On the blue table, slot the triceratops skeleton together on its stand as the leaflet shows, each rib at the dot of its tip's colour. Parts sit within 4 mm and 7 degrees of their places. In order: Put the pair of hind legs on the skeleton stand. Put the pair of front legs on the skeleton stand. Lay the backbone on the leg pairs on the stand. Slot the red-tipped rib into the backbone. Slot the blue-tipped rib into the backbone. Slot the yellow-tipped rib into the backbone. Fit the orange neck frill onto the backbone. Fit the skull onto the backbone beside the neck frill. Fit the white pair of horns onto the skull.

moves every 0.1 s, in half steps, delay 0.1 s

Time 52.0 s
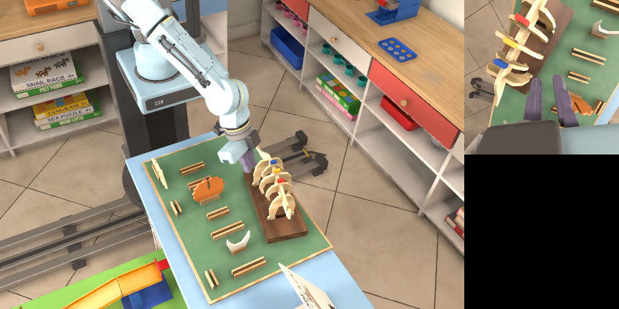C546 R514713439533591476447497416015e439625492

R466510504501462503500
R463510505501462503500
R465508506502462501500
R466508504502462501500
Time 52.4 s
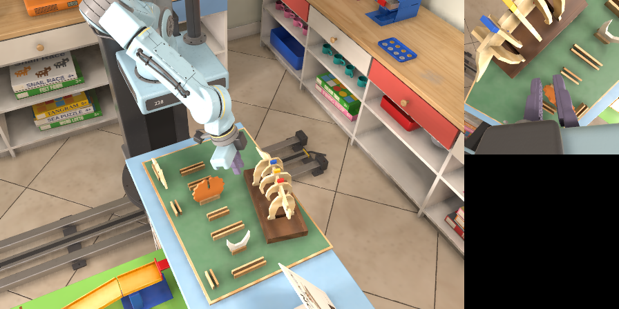C546 R505715441536592488476497403015e424632488

R465510503502462501500
R463510505501462503500
R463510505502462504500
R465508506502462504500
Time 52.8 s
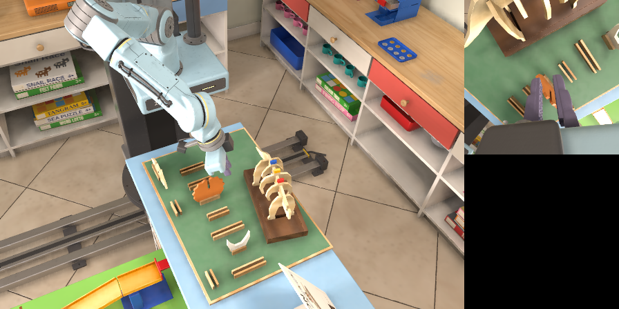C546 R498717442537593498501498400015e418637486

R463510505502462501500
R463510505502464501500
R466512504502466501500
R476514504501472503500e485522493
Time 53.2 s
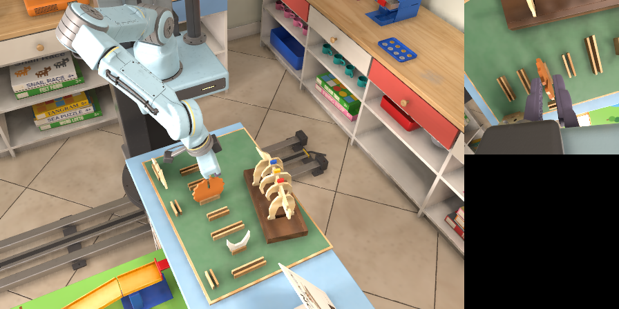C546 R490719443534594510529499404015e412642484

R483516504501482503500
R492512502502490501500
hold
hold
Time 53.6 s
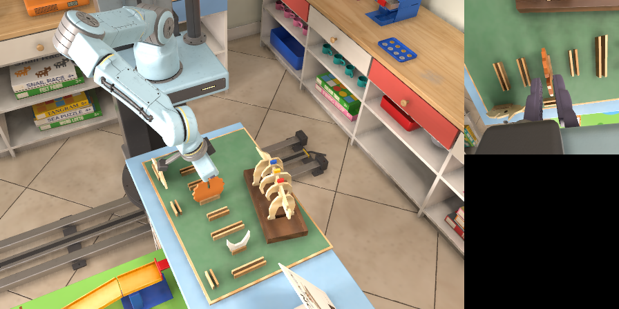C546 R486722443531594515543500410015e410645483

hold
R498518496497502501500
R498536496
R499544497
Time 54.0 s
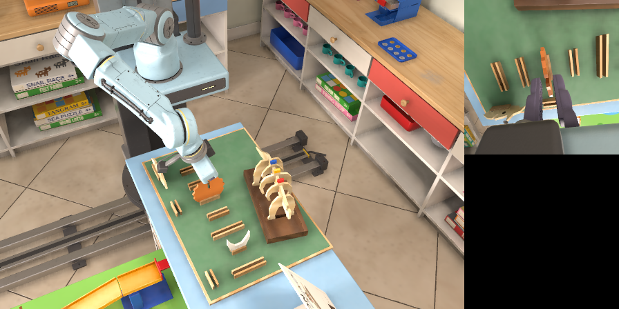C546 R486725443531594514543500410015e410646483

R501542498
R501540498
R501534498
R501518498
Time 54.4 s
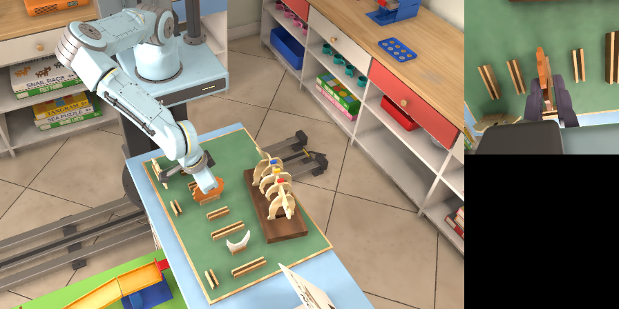C546 R486734443531594514543500410015e411651480

hold
R500500500
R500500500500500500485
hold
hold
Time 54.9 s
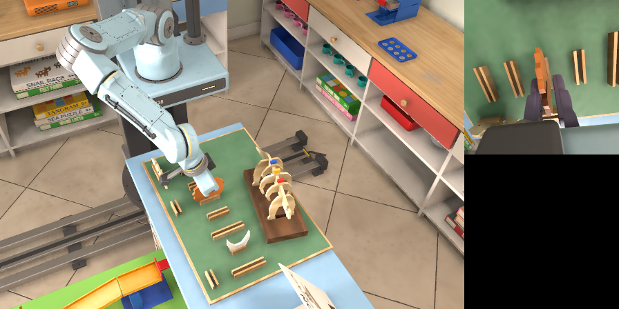C546 R486735442531594514543500410015e411652480

hold
hold
hold
hold
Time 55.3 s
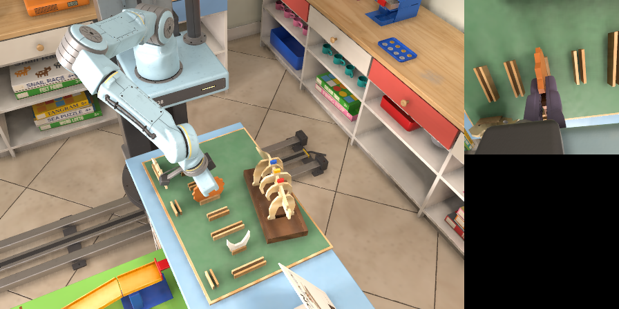C546 R486735442531594514543500410005e411652480

hold
R500482500
R501462498
R512446493
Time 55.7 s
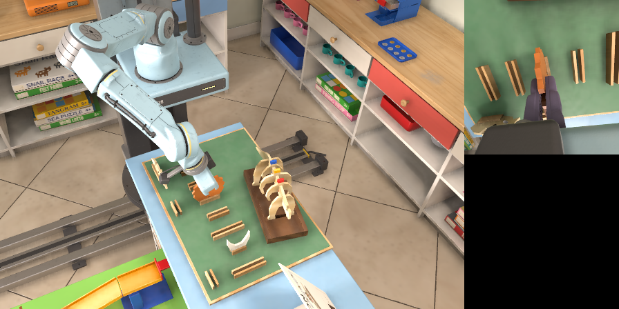C546 R486732442531594514543500410005e411652480

R529438485500504500500
R552438471498508499500e543482496
R570440462498510499500e559492490
R583444456498510499500e575498487
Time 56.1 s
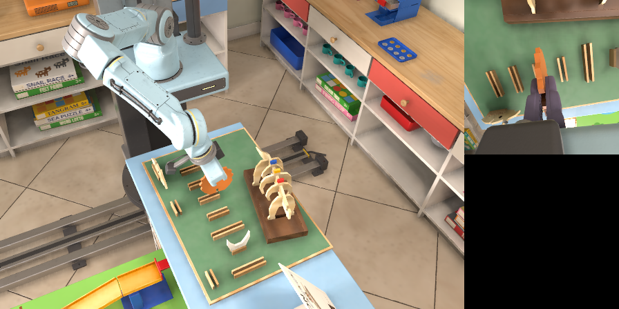C546 R496718437532594512538499408005e419646480

R587448454497510498500e584502487
R585450453497512498500e586508489
R585450453497512498500
R586454455497510498500
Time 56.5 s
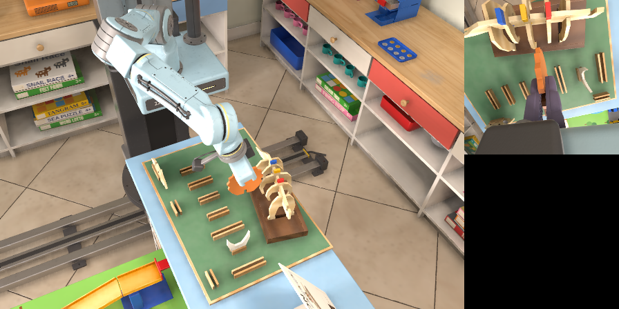C546 R513708428534594508532497405005e433647479

R586456455497510501500
R573472461497510501500
R558486468500508500500
R546492473500506500500
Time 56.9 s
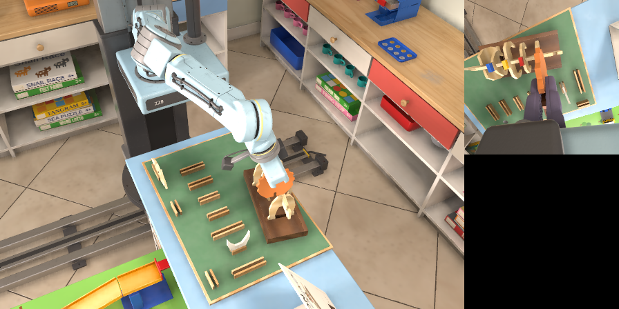C546 R529700419534594505525496403005e455651478

R540508478502504501500
R529526485503502502500
R514528493503500502500
R504512498
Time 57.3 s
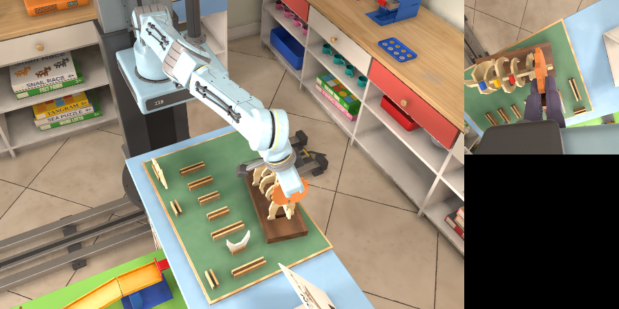C546 R537703415534594506522498403005e473662479

hold
R500500500
hold
hold
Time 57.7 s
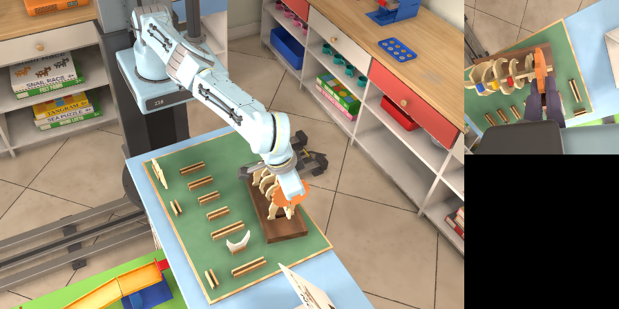C546 R537704415533594506523498403005e475664480

R500510500502498501500
R499518502
R502522501502498501500
R498518499
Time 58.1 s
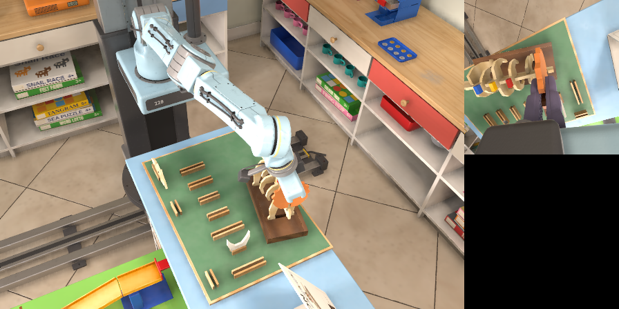C546 R537706415533594507524499403005e475666479

R502524501502498501500
R498528499
R500528500502500501500
R500524500
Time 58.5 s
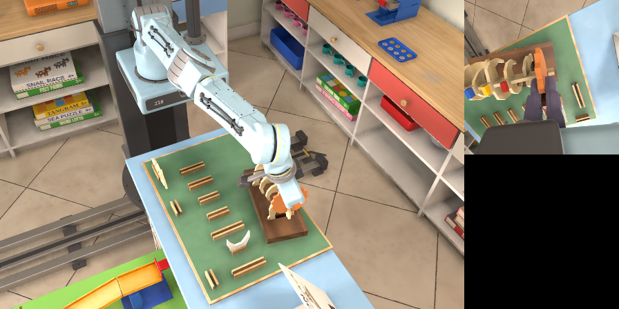C546 R537711415532594508524500403005e475668479

R500512500
hold
R500502500
hold
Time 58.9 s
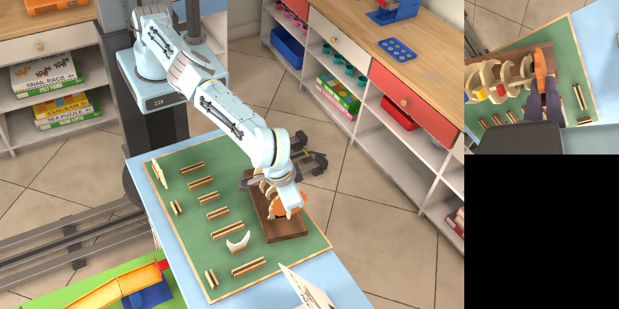C546 R537714415532594509524501403005e475669478

hold
R500502500500500500510
R500502500500500500507
hold
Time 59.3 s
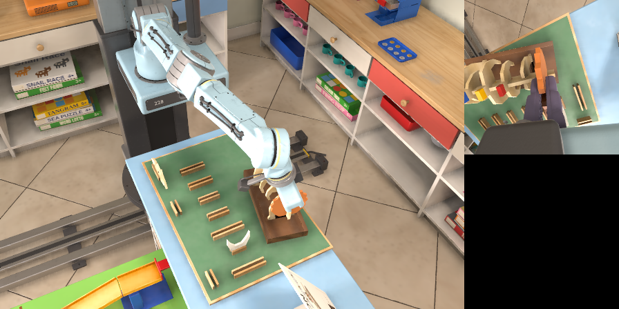C546 R537714415532594509524501403009e475669478

hold
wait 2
R499498502
R500492504
R499474502
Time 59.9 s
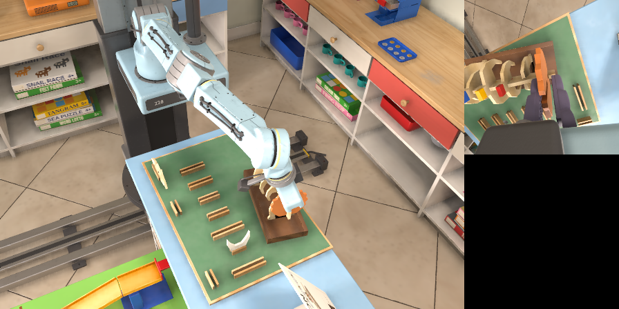C546 R537714415532594509524501403013e474669478

R497454501498502499503
R490444505495506497503
R478448512494512494500e423430494
R468474517496516495500e407440493
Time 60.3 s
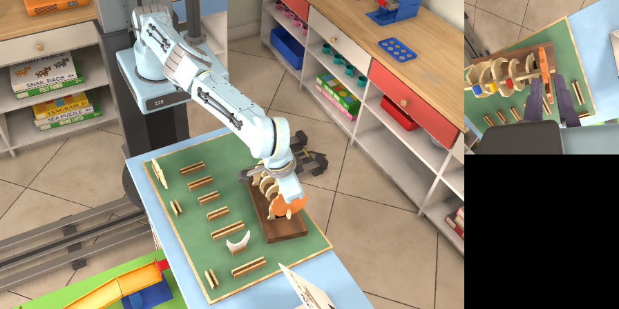C546 R536706416533594506522499403016e471662479

R463498521498518496500
R459510523498518496500
R455512526499520494500
R446516532499524494500
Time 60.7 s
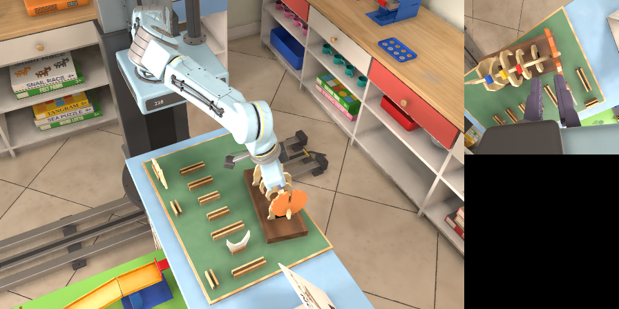C546 R528703420537593499510496401016e452650478

R436520537497528493500
R427522543498532492500
R420524546498534492500
R416524549498536492500
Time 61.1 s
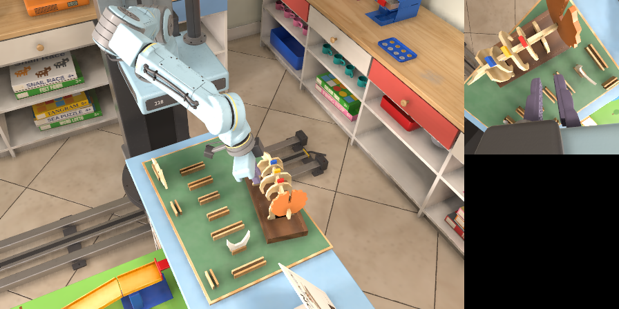C546 R515707428540591490488494401016e432640482

R418526550498536492500e439444547
R416526549498536492500e453442551
R418526547498536492500e476438556
R420524546497536493500e500434559
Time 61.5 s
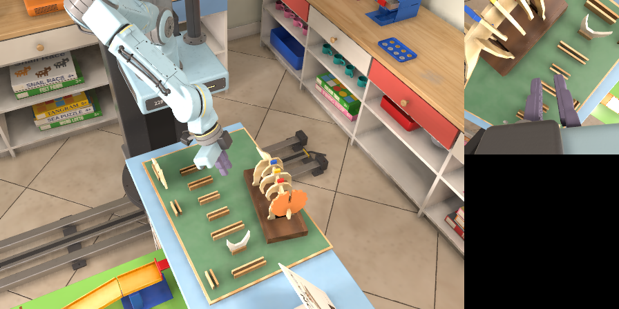C546 R497713438541588477462494408016e419627493

R424524544497534493500
R431522541499532494500
R435522539499530494500
R440516535499526494500e561462539
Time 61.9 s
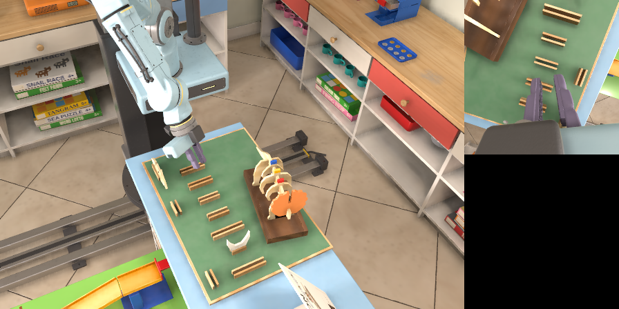C546 R478719449538585463437495423016e428610508

R434518536497528493500e542476527
R419522541497534493500e532484521
R417524544497536493500
R416524546497536493500
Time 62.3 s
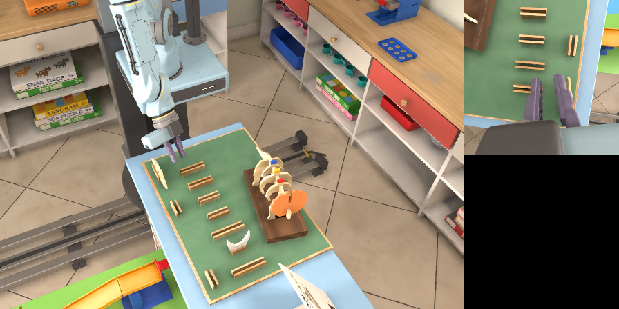C546 R465722456534583455423497436016e434606512

R433526538497530493500
R454528527498520496500
R474522514500510500500
R490510505500504500500
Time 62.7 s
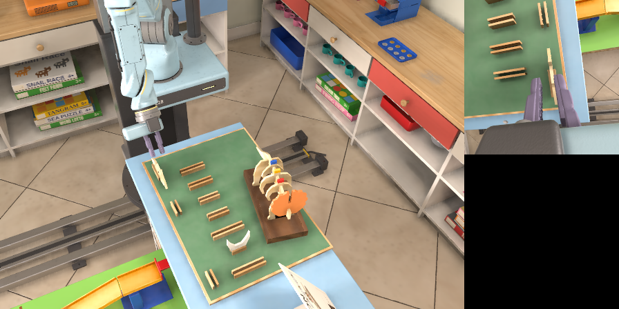C546 R451728464527580447411500455016e434607510

hold
hold
R501502498
R500518496
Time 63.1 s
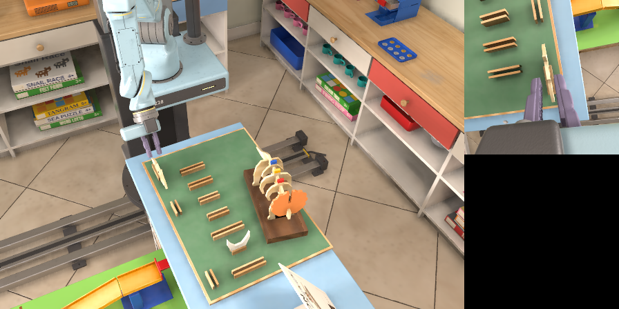C546 R449729465526580446410500456016e434608509

R500536493
R500544496
R498544499
R497542498
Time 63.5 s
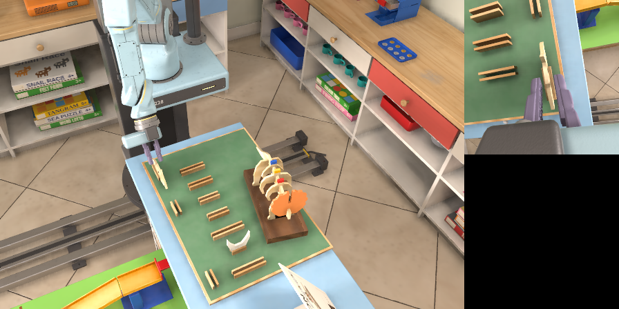C546 R449737464526580446410500456016e434614503

R497536498
R498518499
R500506500
hold
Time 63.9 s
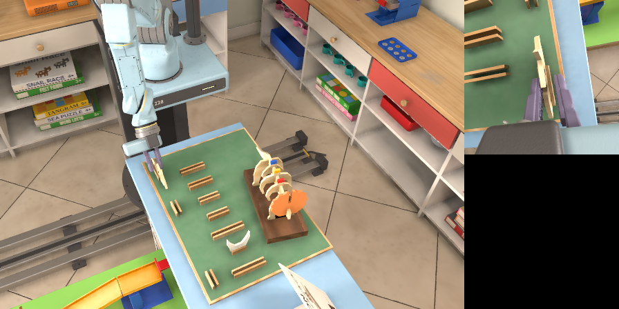C546 R449743464526580446410500456016e434620496

R500500500501500498484
hold
R500500500500500500500
hold
hold
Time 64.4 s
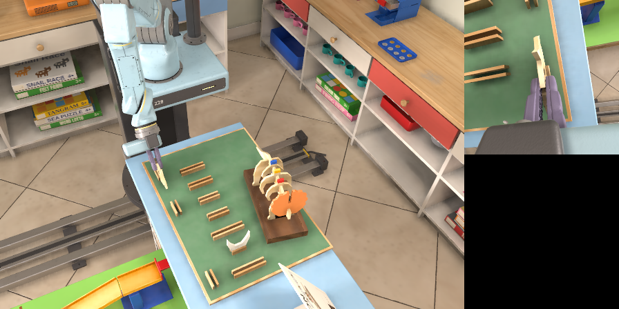C546 R449743464526580446410500456006e434620496

hold
hold
hold
R500480500
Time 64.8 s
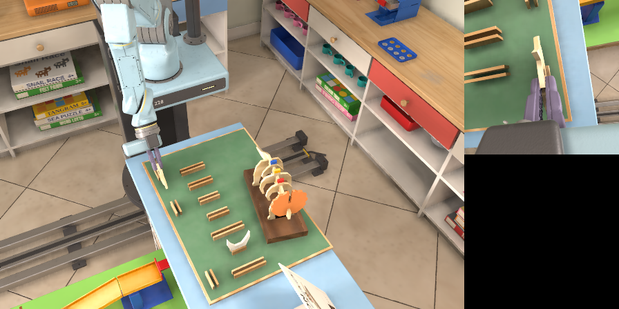C546 R449743464526580446410500456005e434620496

R503460499
R518448490502500501500
R540450475503502502500
R562452459506504502500
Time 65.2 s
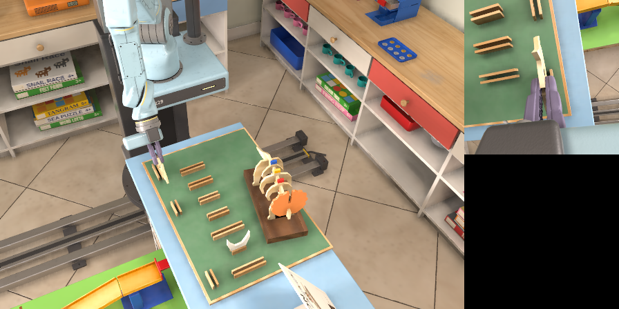C546 R453733461525581447410500457005e437612505

R577456450506506502500
R583456444506506502500
R588456445506504502500
R585456445508504503500
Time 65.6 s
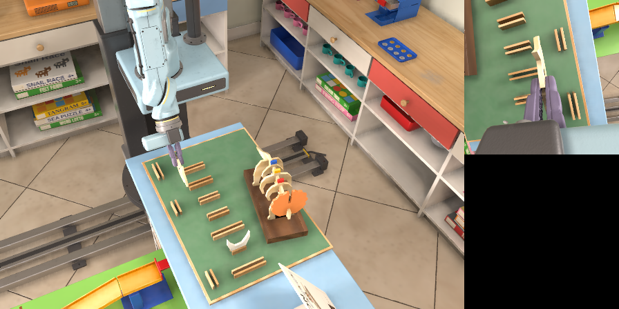C546 R468725451523584450408501460005e445608510

R586456444508506503500
R586456444505506503500
R586458444505506503500
R588456445506506502500
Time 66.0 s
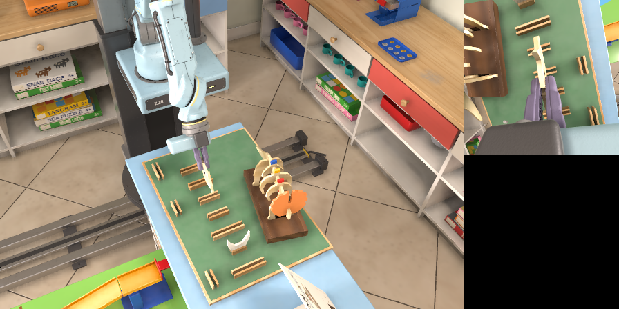C546 R486715439519586453407501464005e455608512

R586456444506506502500
R585456445506506502500
R585458445508506503500
R585458445508506503500
